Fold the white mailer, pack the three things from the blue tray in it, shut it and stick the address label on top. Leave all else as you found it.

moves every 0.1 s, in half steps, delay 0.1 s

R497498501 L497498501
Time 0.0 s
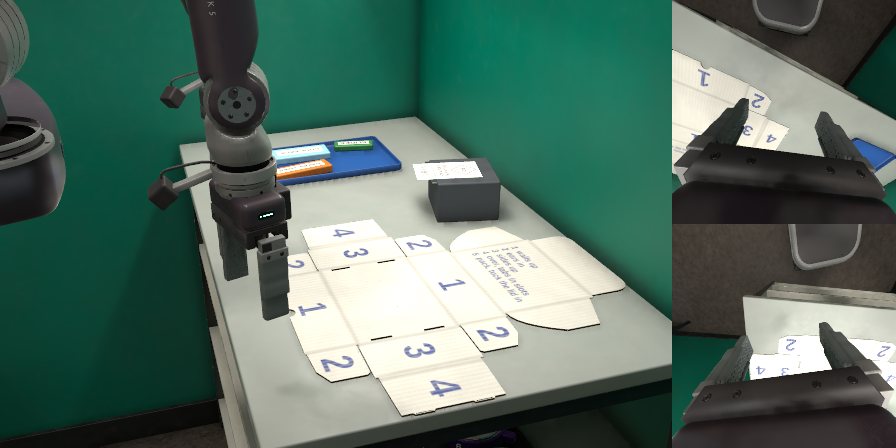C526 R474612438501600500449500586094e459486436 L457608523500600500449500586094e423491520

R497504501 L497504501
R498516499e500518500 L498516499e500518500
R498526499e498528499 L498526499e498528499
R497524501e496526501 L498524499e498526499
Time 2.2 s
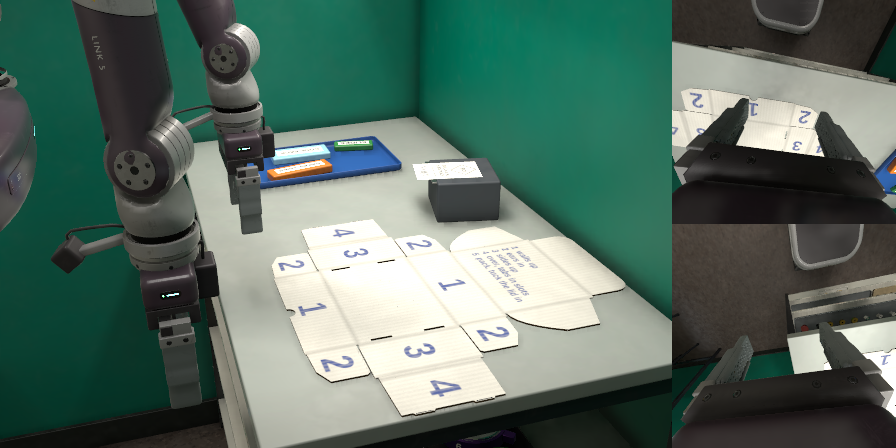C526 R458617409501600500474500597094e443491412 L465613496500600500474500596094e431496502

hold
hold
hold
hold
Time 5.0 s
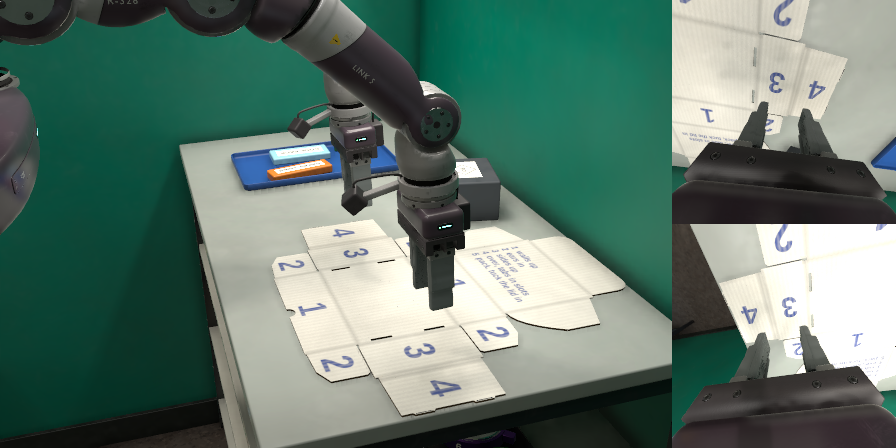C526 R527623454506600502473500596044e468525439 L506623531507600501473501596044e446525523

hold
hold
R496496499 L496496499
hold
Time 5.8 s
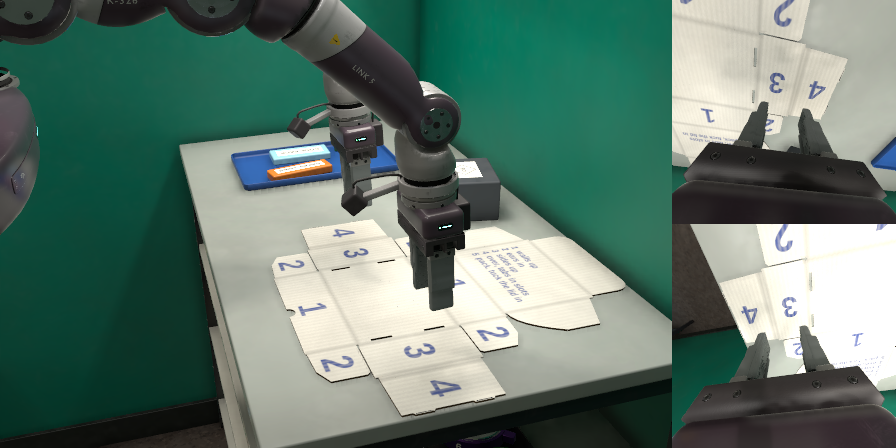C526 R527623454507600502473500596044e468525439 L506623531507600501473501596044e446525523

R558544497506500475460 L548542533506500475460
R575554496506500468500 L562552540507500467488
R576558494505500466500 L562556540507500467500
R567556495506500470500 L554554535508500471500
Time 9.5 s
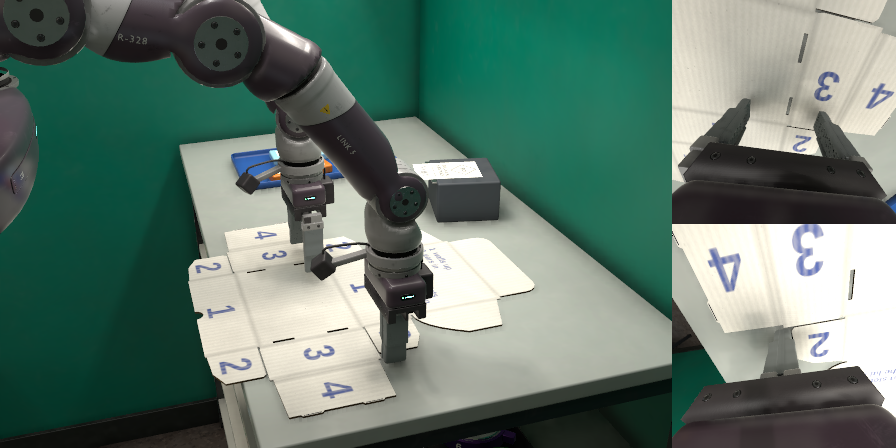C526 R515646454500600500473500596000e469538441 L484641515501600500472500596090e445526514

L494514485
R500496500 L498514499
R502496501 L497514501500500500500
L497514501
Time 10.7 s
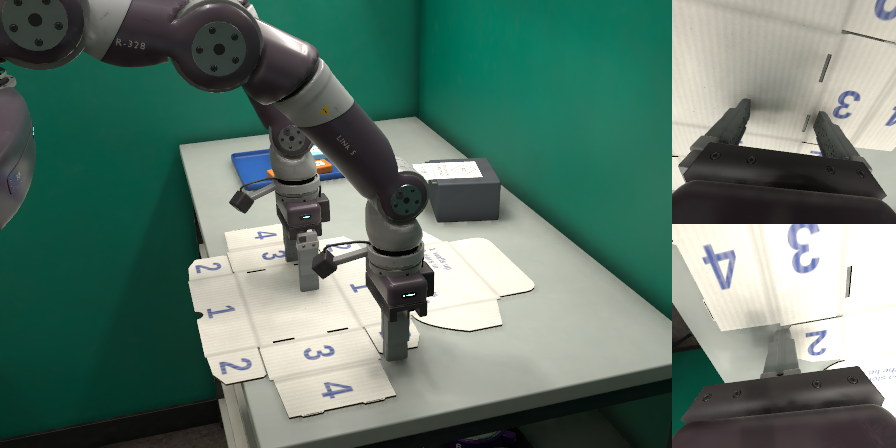C526 R515646455501600499473501596000e468540442 L483645510501600500472500596090e446529511

hold
R496502513
hold
hold
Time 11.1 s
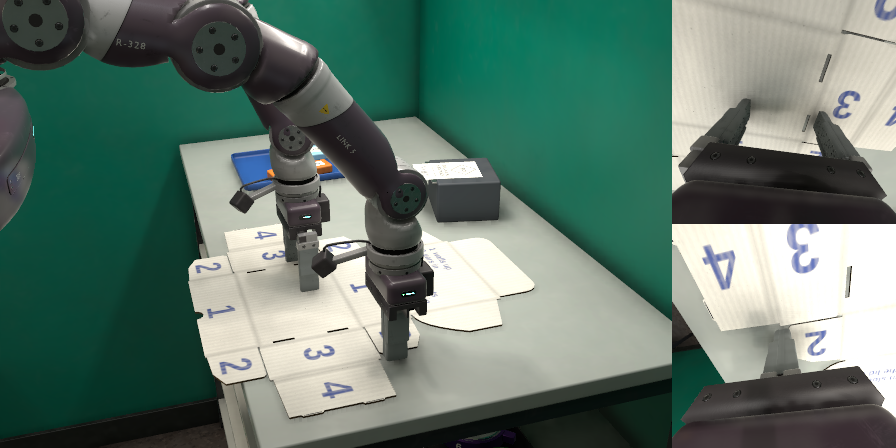C526 R515646455501600499473502596000e468540442 L483645510500600500472500596090e446529511

R496498513
R497494514504498501500
R497490516
R495484515
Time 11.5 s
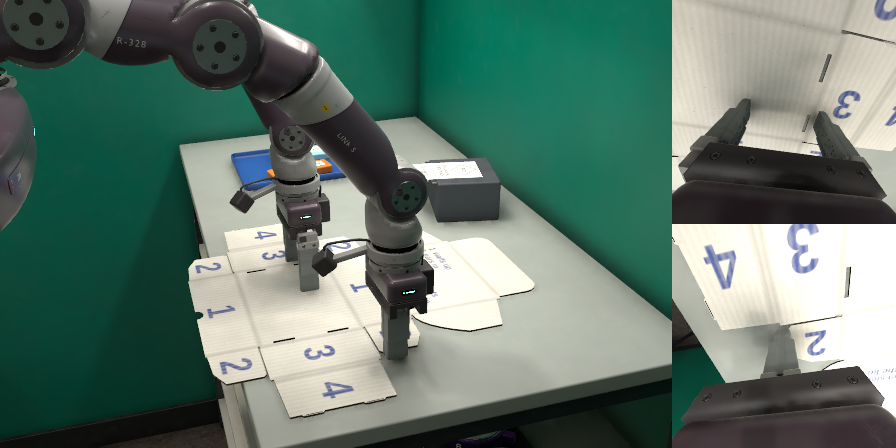C526 R516645455501600499472502596000e468539442 L483645510500600500472500596090e446529511

R494474517
R493464521
R490456530
R488456534
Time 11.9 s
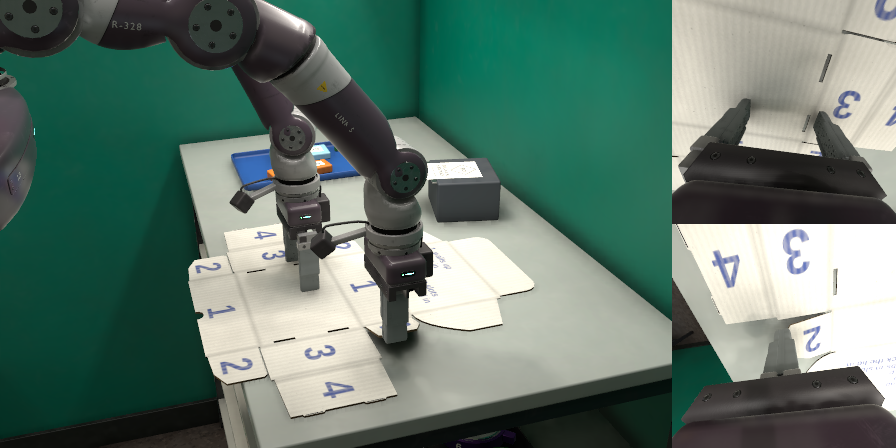C526 R515639457501600499472501596000e468534443 L483645510500600500472500596090e446529511

R494474513
R503498484
R510520465
R512534466
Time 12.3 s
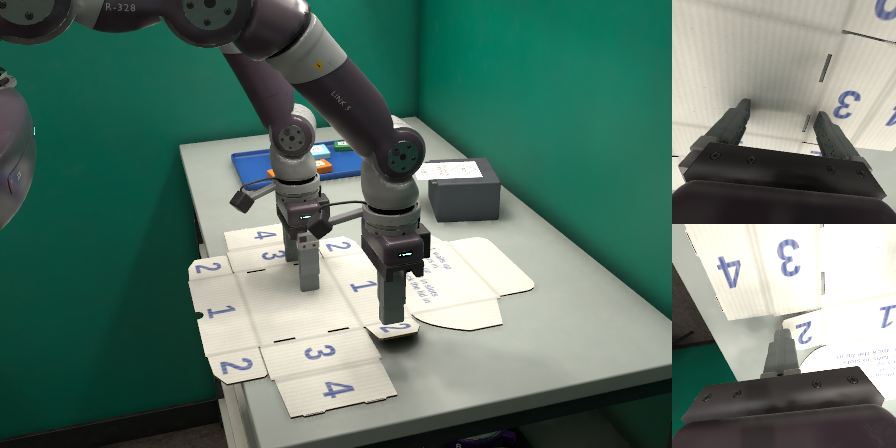C526 R515635457501600500472500596000e467529443 L483645510500600500472500596090e446529510

R505550479
R501552498
R496530513
R494498523
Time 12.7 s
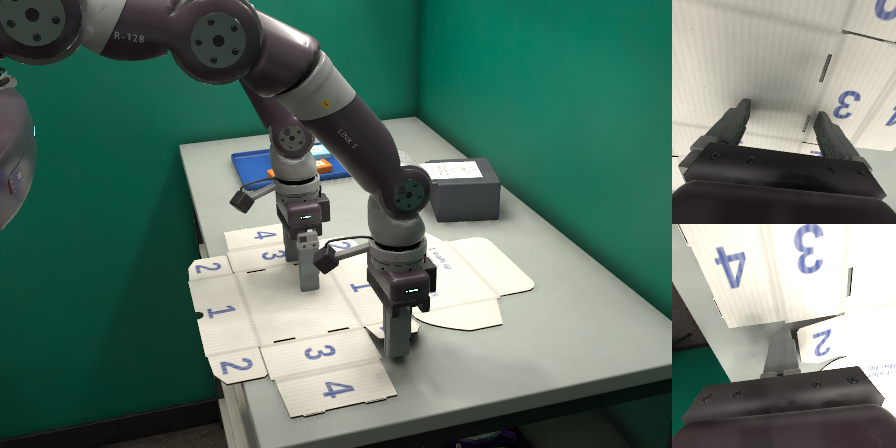C526 R516644454500600500472500596000e469538441 L483645510500600500472500596090e446529511

R492468529
R490454535
R486456546
R485466556
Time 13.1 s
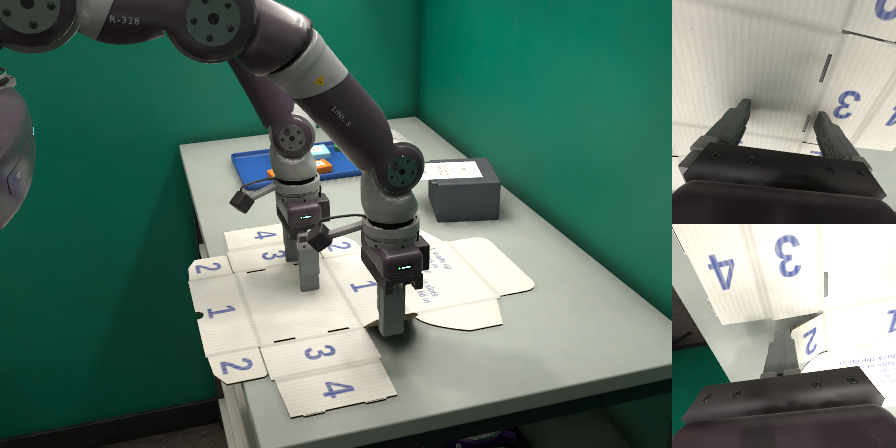C526 R514637460501600500472500596000e467533444 L483645510501600500472500596090e446529511

R483480564
R482492566
R483506564
R483522557
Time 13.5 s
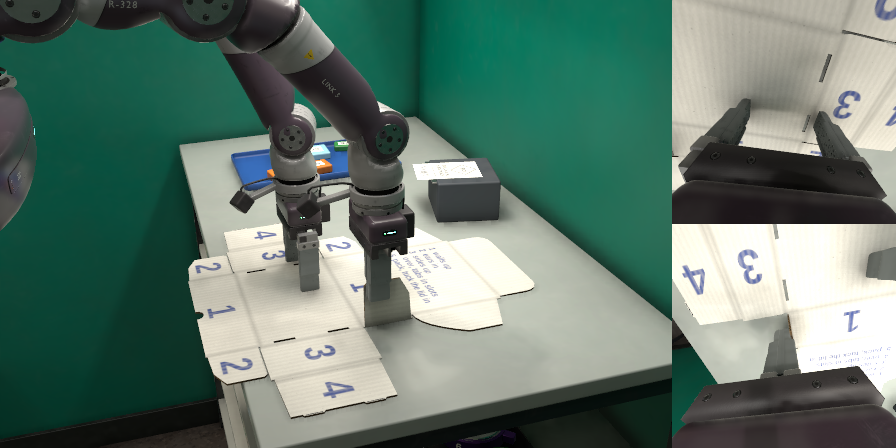C526 R511633471501600500472500596000e464529451 L483645510500600500472500596090e446529511

R486534548
R489540539
R492538529
R495530520500500500500
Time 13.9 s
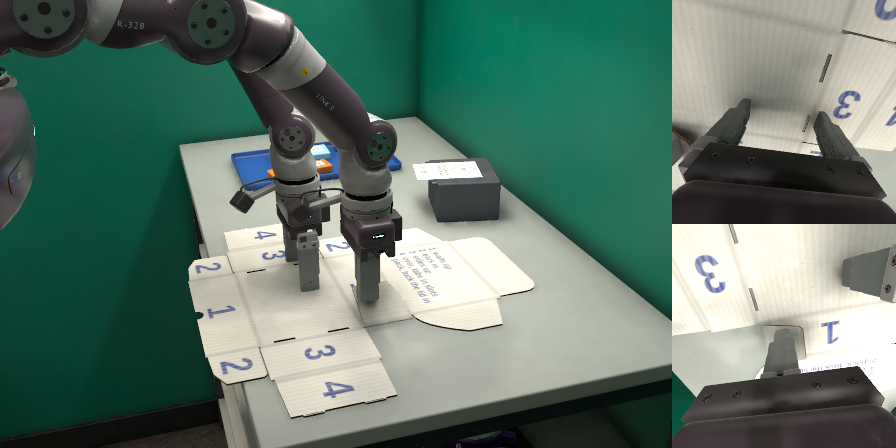C526 R507641482500600500472500596000e462537457 L483645510500600500472500596090e446529510

R499516510
hold
hold
hold
hold
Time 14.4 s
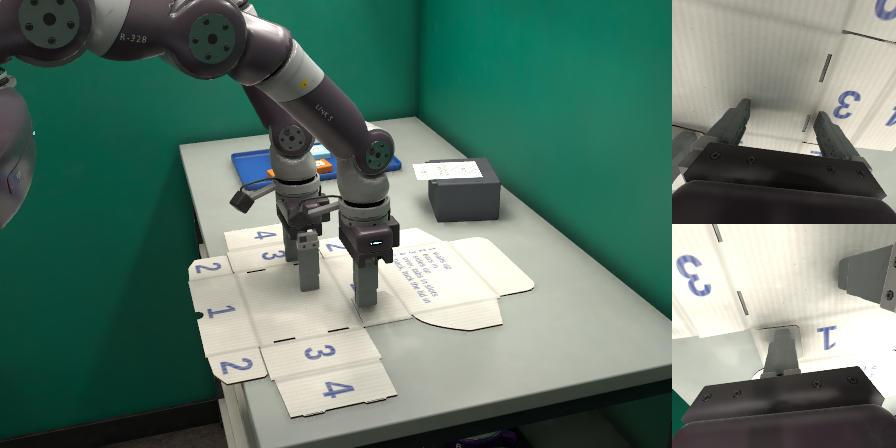C526 R507643484500600499473501596000e462541459 L483645510501600500472500596090e446529511

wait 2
R496502499
R475494492
R448488478
R426482469503500497500
R412480462505500491500
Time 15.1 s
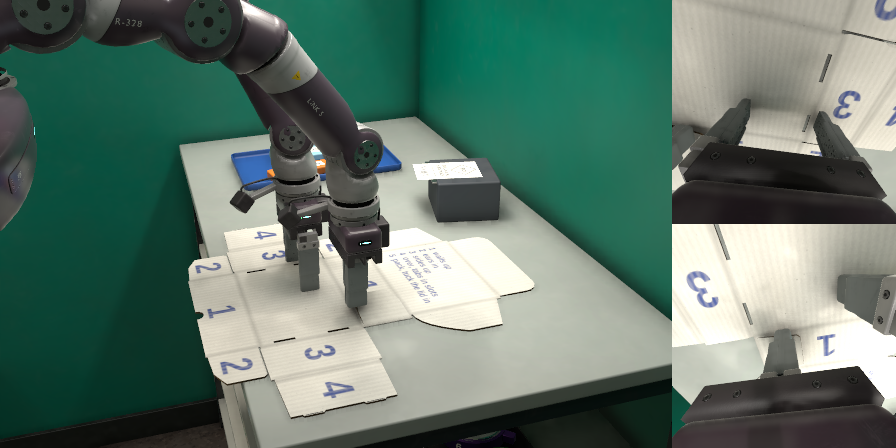C526 R504643483501600500472500596000e460535458 L483645510500600500472500596090e446529510

R407482458508500488500
R407486458509500486500
R410490461509500486500
R415496465509500486500e456472485 Le504516499
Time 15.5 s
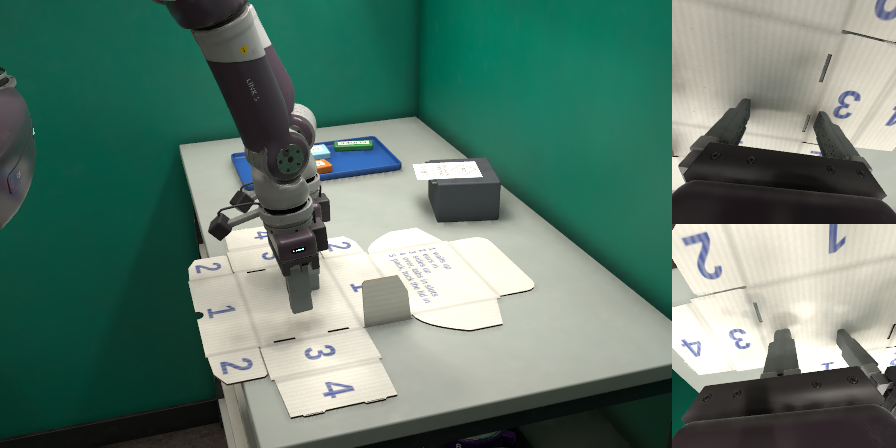C526 R482639474510599506472497596000e453518456 L483645510500600500472500596090e446530511

R414504467511500485500e455488491
R409510469512500483500e458500499
R406512472517500482500
R406516472518498483500
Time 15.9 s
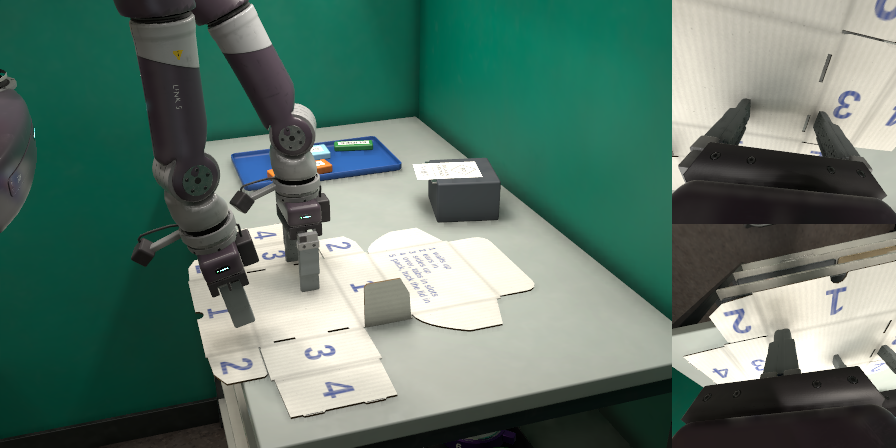C526 R463639467522597514472492596000e444515454 L483645510500600500472500596090e446529511

R425512479515498488500
R446508484511500491500
R473506493
R491504497503500499500
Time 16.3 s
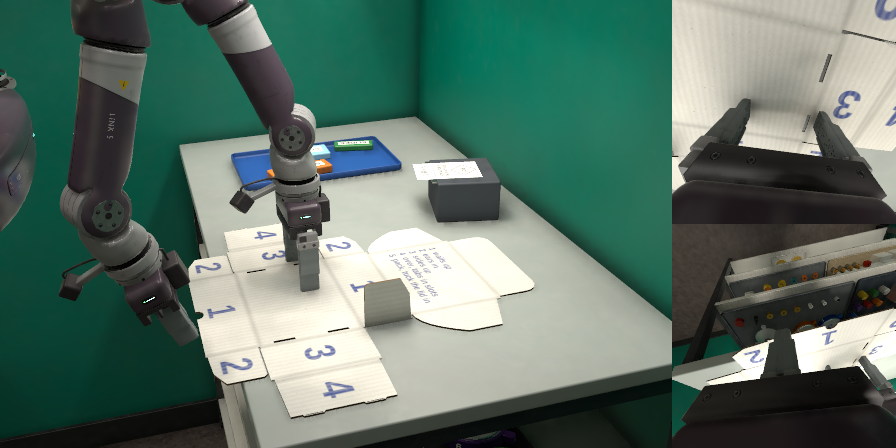C526 R446642462531592525470485594000e438521456 L483645510501600500472500596090e446529511

hold
hold
hold
hold
R504500501
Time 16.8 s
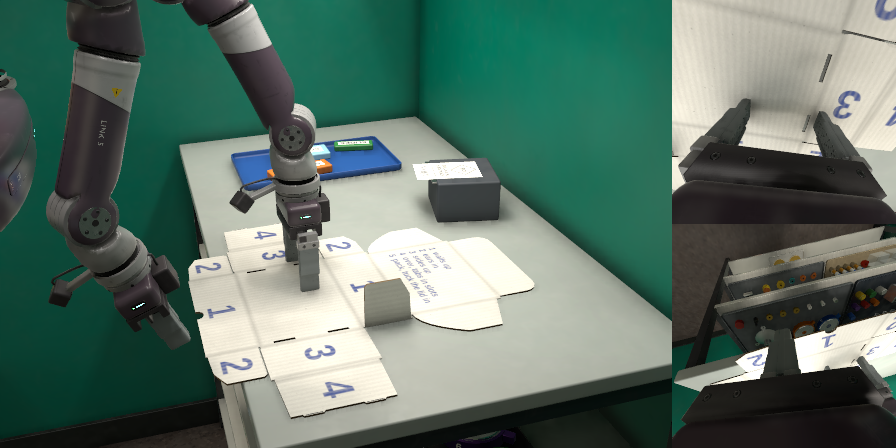C526 R445642462532591526470484594000e437522456 L483645510501600500472500596090e446529511

R506502502
hold
hold
R502502501
R504514501 L498522499
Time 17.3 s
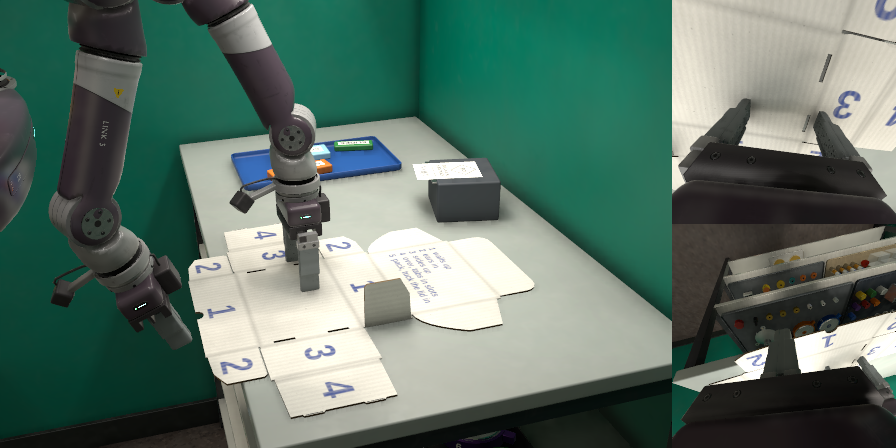C526 R445642462532591526470484594000e437522456 L483645510501600500472500596090e446529511

R504528501498498499500 L498524499
R508540503
R512544502498500499500
R518534504
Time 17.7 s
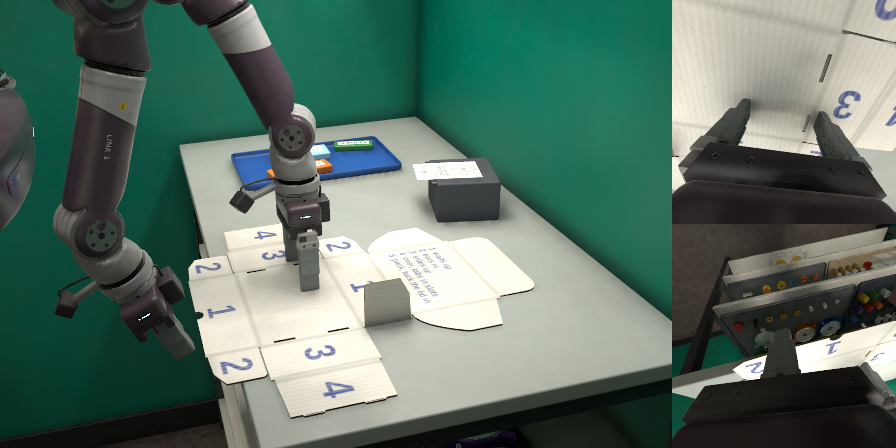C526 R446646462532591525469485594000e438527457 L483645510501600500472500596090e446530510

R521518505
R521504505
R518492504
R509480503
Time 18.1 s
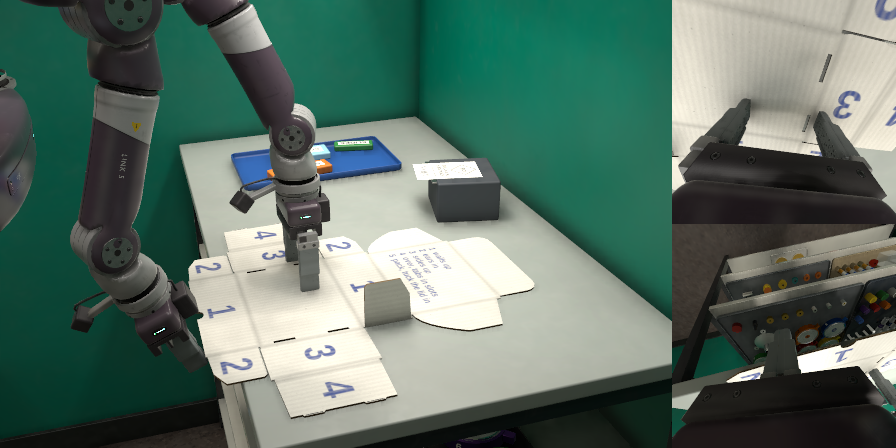C526 R450652463532591525469486594000e441532457 L483645510501600500472500596090e446529511

R508470503
R511462504
R515456505498500499500
R526446511494500504500
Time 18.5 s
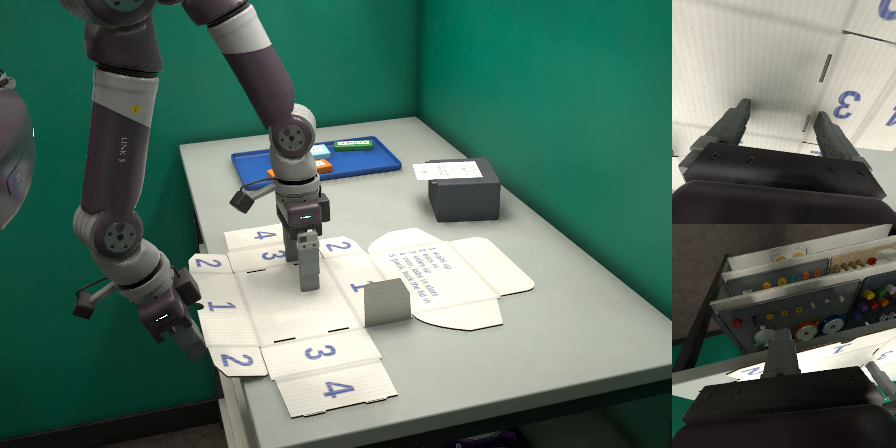C526 R451647463532592524469486594000e440526455 L483645510501600500472500596090e446530511

R539438515490500511500
R557444519487502519500
R569460521484502522500
R578478526482500523500
